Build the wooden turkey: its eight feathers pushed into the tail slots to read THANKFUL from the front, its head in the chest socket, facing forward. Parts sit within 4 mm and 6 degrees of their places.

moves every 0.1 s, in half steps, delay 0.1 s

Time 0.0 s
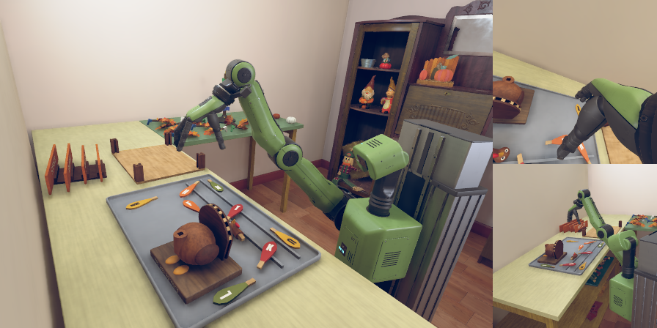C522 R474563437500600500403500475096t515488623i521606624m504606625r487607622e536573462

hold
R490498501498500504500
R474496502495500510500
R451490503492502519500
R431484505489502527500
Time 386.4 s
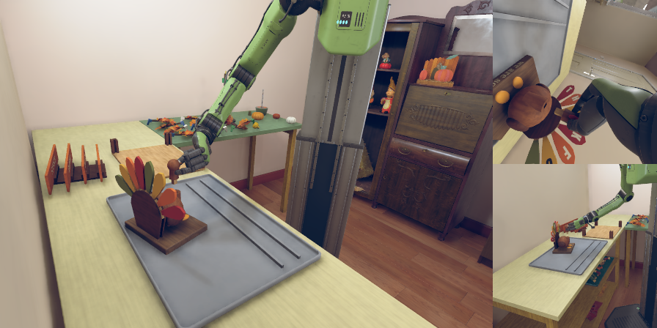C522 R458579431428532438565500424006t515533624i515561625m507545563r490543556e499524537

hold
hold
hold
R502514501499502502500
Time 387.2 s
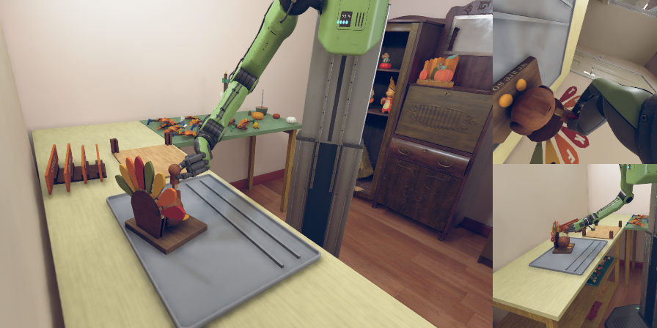C522 R459583431427529438564500423006t515533624i515561625m507545563r490543556e502527535

hold
hold
R499506502t502525490i504476489
R500510504499500502500t503527490i505474489
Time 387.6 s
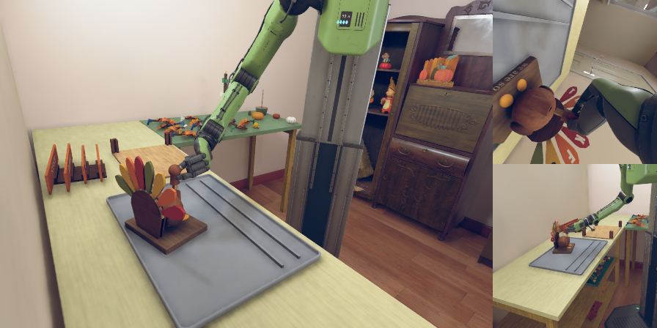C522 R459583431427529438564500423006t515533624i516561625m507545563r490543556e502527535

R501512503t503527489i501474488
R500508500t508525490i497475488
R500508500500502500500
R500508500t510526489
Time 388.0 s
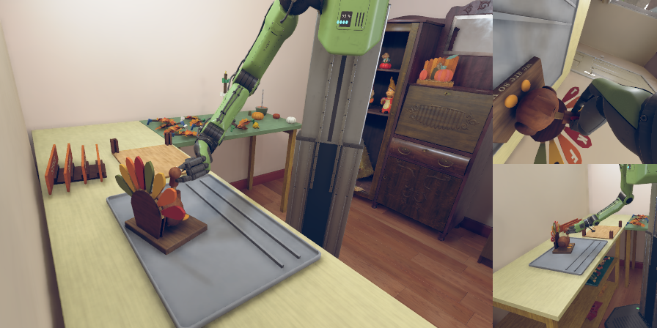C522 R458585432426528439564500423005t512533624i516561625m507545563r490543556e503528534

R500508500
R502508501499500502500
R502512501
R499514502500502500500
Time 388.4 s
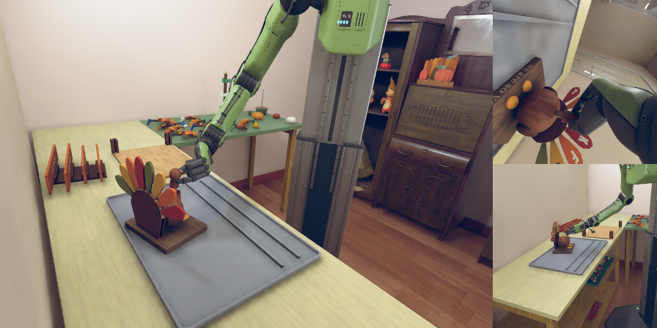C522 R459586431426526439563499423005t512534624i515561625m507545563r490543556e504529533

hold
R497512505
Rt511526490i505474489
R495510504
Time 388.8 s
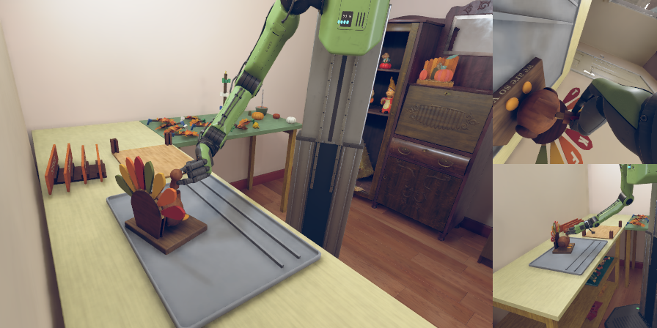C522 R459586431425526439563499423004t510534623i515561625m507545563r490543556e505530532

hold
hold
R495506504t513525490i505475489
R494500506
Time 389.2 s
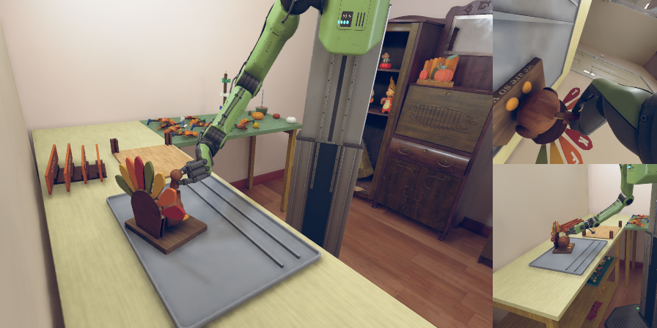C522 R459586431425526439563499423004t511534623i515562625m507545563r490543556e505530532

R494496506502500497500
R496492502502498497500
R499490502
hold
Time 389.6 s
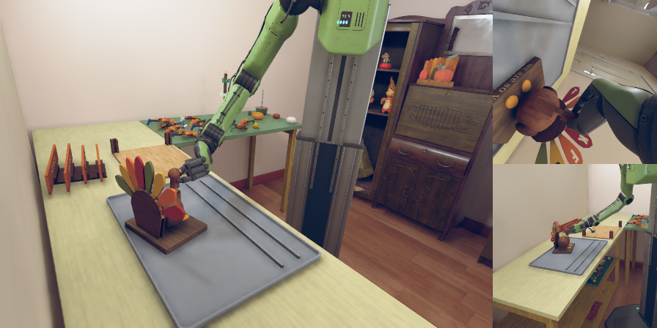C522 R458585432426528439564499423005t519533624i515561625m507545563r490543556e503528534

R502496501t503526489
hold
Rt499526489i505475489
hold
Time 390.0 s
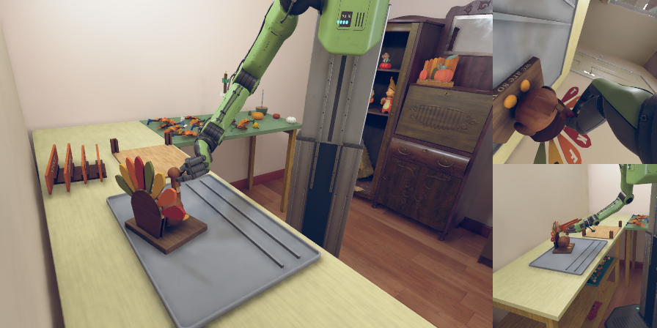C522 R458584432427528438564499423004t521534624i515561625m507545563r490543556e503528534

hold
R500498500t499522492i504478491
R501496498502500501500t498519493i503480492
Rt498517494i503482494
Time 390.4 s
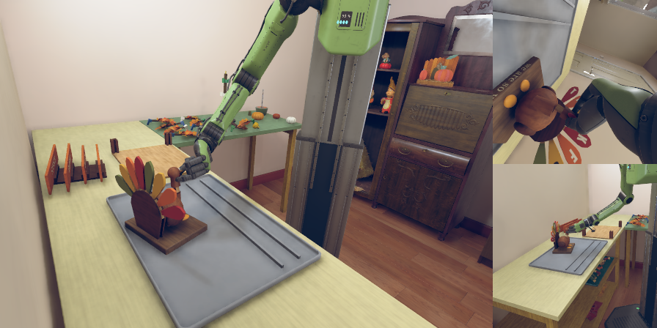C522 R458584431427528438564499423005t519533624i515561625m507545563r490543556e503528534

R500498500t498516494i503483494
Rt499515495i503484495
Rt500514495
Rt500514496i502485495
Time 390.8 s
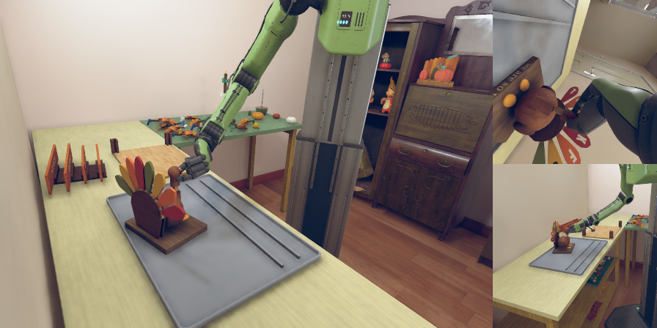C522 R458584431427528438564500423005t517533624i516562626m507545563r490543556e503527534

hold
Rt500513496
hold
hold
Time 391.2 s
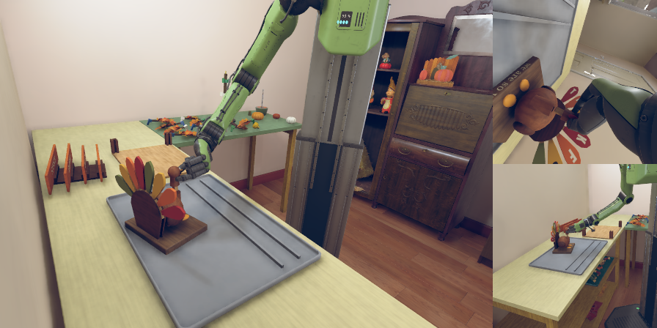C522 R458584432427528438564500423005t516533624i515562625m507545563r490543556e503527534

R502502501498498506500
R503506502497496512500
R503506502498498511500
R502504501
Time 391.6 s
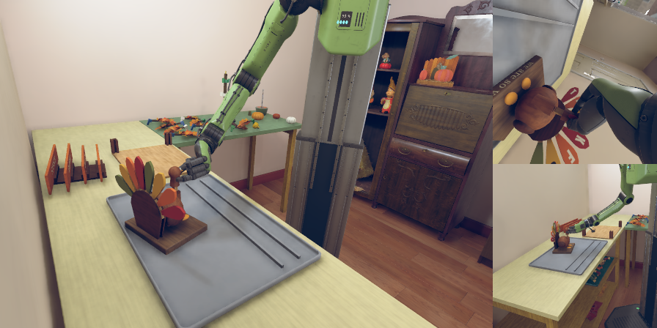C522 R459584432426523437565503424005t516533624i515562625m507545563r490543556e504528534

R500504500
R500506500
R500506500499500502500
R500504500
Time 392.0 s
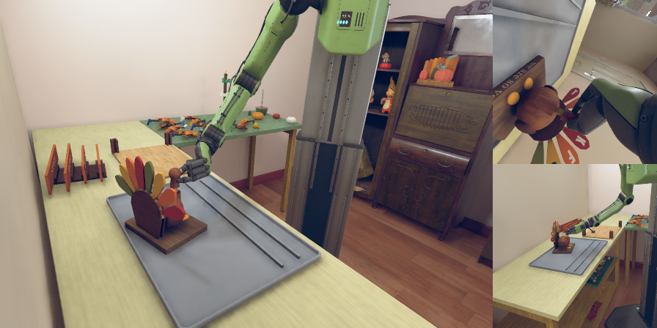C522 R459585432426523437565503424005t516533624i515562625m507545563r490543556e504529533

R500506500
R500508500500502500500
hold
hold
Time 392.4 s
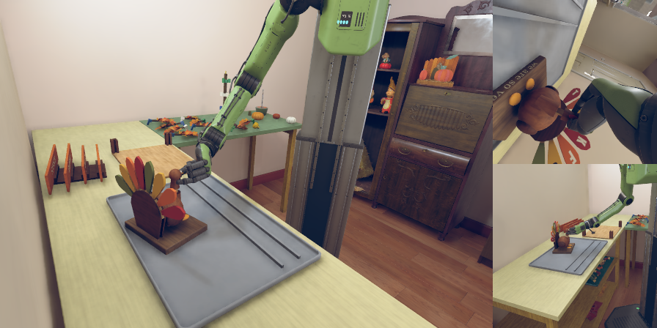C522 R459586432425522437565503424005t515533624i515562625m507545563r490543556e505530532

R500502500
hold
hold
R499506502499502497500t501515495i503483494
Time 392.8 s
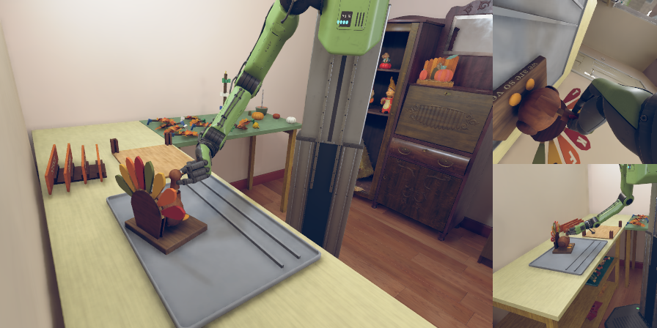C522 R459587432425522437565503424005t515533624i515562625m507545563r490543556e505530532

R499510502t501518494i503481493
R500512500i503480492
R502514501500502500500i504480492
R501516503t503518494
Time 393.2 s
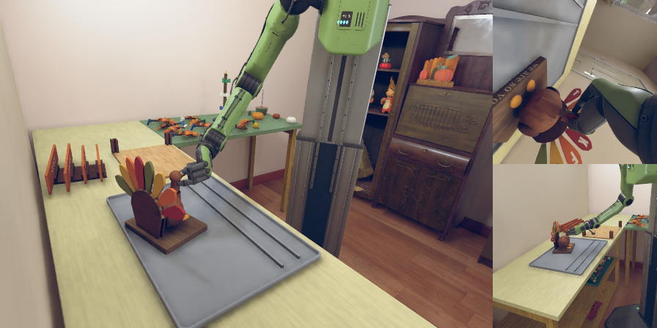C522 R459588431425522438564501423005t514533624i515562625m507545563r490543556e506530531

R498516503500502500500
R498516503
R498514503
hold
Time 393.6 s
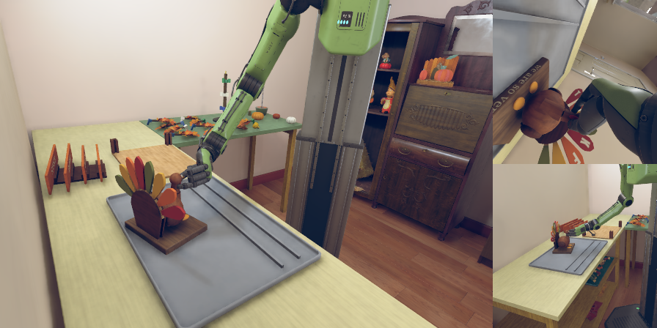C522 R459590431424521438563501423005t514533624i517561625m507545563r490543556e507532529

hold
hold
R497508505499500494500
R495510508495500492500
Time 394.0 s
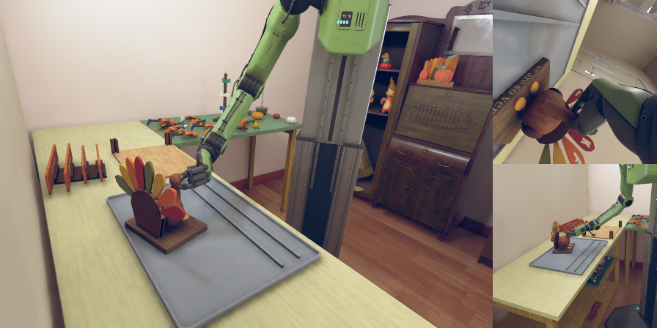C522 R459590432424521438563499422005t514533624i517562625m507545563r490543556e507532529

R494512510497500493500
R495514508t504518494
hold
R497512508
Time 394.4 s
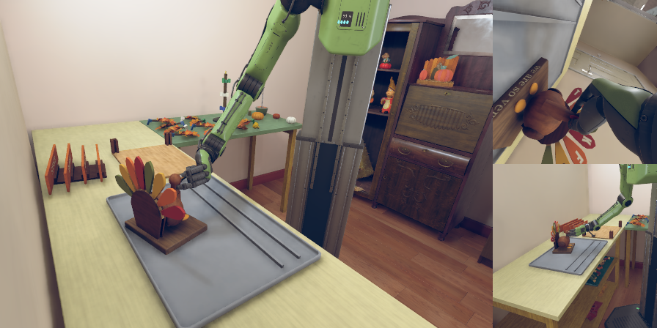C522 R459590432425521437563495423005t513534624i516562625m507545563r490543556e507532528

hold
Rt505517494
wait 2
R498506503t503509498i501490497
R500502500t499500500i500499500
R501500498t500499500i500501500
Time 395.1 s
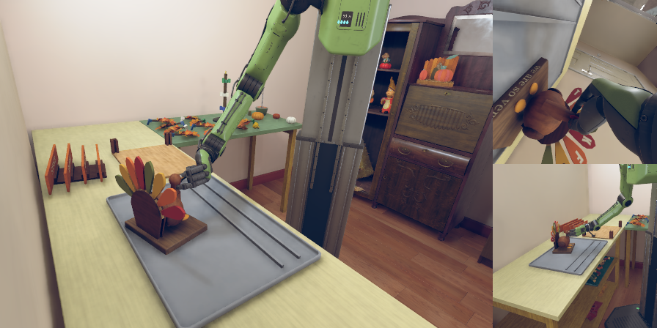C522 R459590432425522438563496423005t514533624i516563626m507545563r490543556e507532529

Rt500498500i500503500
Rt500497500i500503500
R502498501t501491500i500508500m500499503r500499502
R503498502t502481500i500515500m500499506r500498506
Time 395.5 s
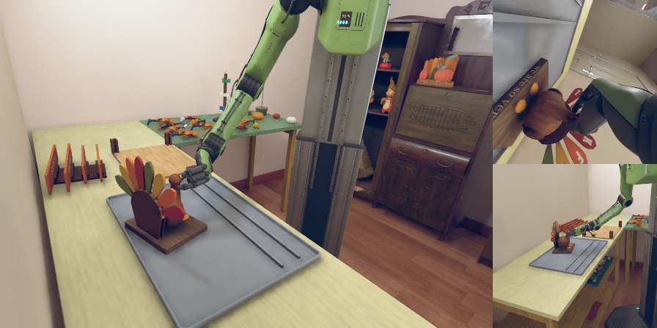C522 R459590432425522438563496422011t513530624i516566626m507545563r490543556e507532529

R506498506500498500500t501482500i499514500m500500506r500497507
R518494516500496500500t501489500m500500506r500499506
R534488529501492498500m500500505r500500504
R551472547501484498500m500499504r500500503
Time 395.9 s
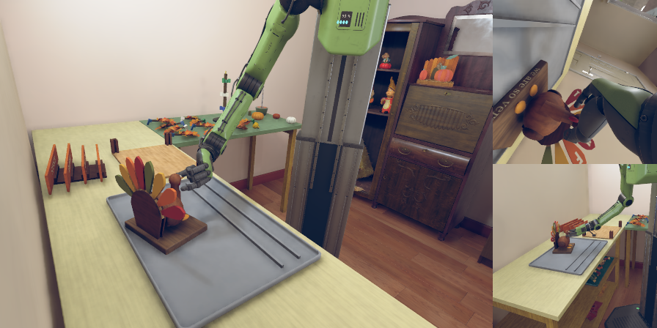C522 R461590434426523436565496424036t515512624i515581626m507544571r490540563e507530534

R561456561500478500500
R563442569493470503500m500500502
R558438568488464504500
R544448554489470502500
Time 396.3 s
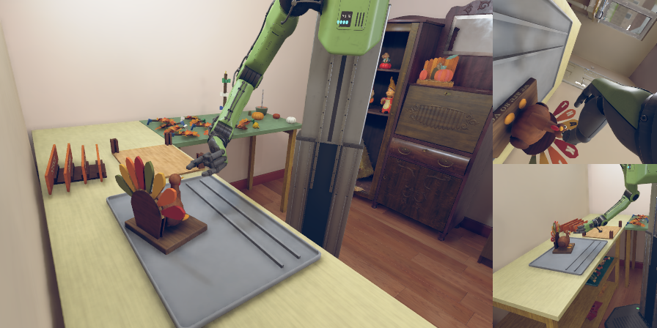C522 R475580446439521424577495437036t515511624i515582626m507544574r490540566e504518550

R531464537492478502500
R516480520494488501500
hold
hold
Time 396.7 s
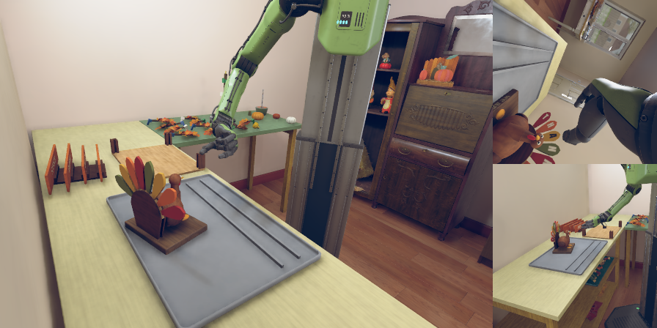C522 R481573453450516415586493449036t515511624i515582626m507544575r490540566e501513554

hold
hold
hold
hold
